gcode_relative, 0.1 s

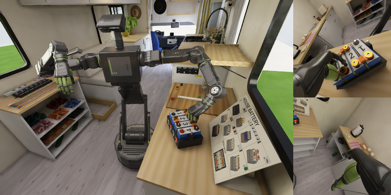R 380 -210 382, 0 -1 -100, 92 39 0, 96, tips 15 -12 123, 21 106 124, 4 106 125, -13 107 122, -28 104 102. L 387 485 135, -1 0 -100, -22 98 0, 4, tips 0 -34 124, 30 -60 126, 6 -45 69, -10 -41 62, -22 -40 56. Base. Camera 1005 282 726, -82 -10 -56, -7 100 -7

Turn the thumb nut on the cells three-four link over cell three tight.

T2 G91 G1 X0.0 Y0.0 Z0.0 A0.0 B0.0 C0.0 S11.0
T2 M100 (thumb) 4.9 3.6 0.3
T2 M100 (index) -4.9 -3.8 0.1
